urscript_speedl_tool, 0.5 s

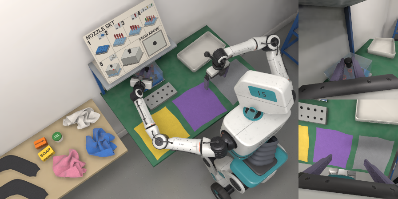R 244 1589 935, 0 100 0, 81 0 58, 128. L -166 1634 1076, 21 35 92, 98 0 -22, 29. Base. Camera 1763, -8 88 46, 100 9 0

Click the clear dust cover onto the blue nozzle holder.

speedl(in_tool([0.000, 0.000, 0.000, 0.00, 0.00, 0.00]), a=5) # right
rq_move(0) # right
speedl(in_tool([-0.025, 0.000, 0.010, 0.00, 0.00, 0.00]), a=5) # left
rq_move(254) # left
set_base([0.000, 0.000, 0.000])
